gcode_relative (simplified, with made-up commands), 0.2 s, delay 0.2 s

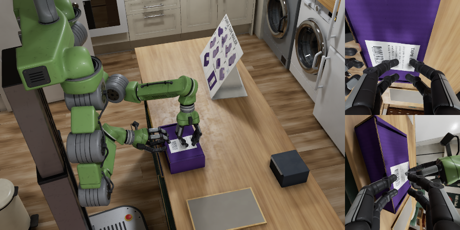R 350 -66 976, 90 -7 -44, 43 -14 89, 21, tips 18 -19 147, 18 19 147, -18 19 147, -18 -19 146. L 447 -94 964, -8 -24 -97, 99 -10 -6, 22, tips 19 22 149, 18 -16 147, -18 -15 146, -18 15 146. Base. Camera 59 -1167 2112, 22 72 -66, 94 -33 -5

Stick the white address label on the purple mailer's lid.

T2 G91 G1 X-2.3 Y1.3 Z-9.9 A-0.2 B1.1 C0.0 S19.9
T2 M100 (thumb) -0.2 -3.3 -0.1
